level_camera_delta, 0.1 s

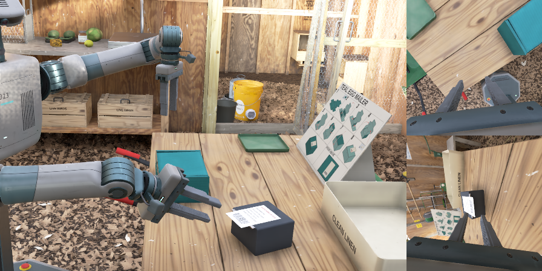R 42 553 1030, 78 48 41, -53 85 1, 36. L -100 499 1666, 0 100 -1, -36 -1 -93, 64. Base. Camera 1510, 2 33 94, 100 -5 0

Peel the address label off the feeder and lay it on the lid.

R515507491484492486500 L500500500 B500500500
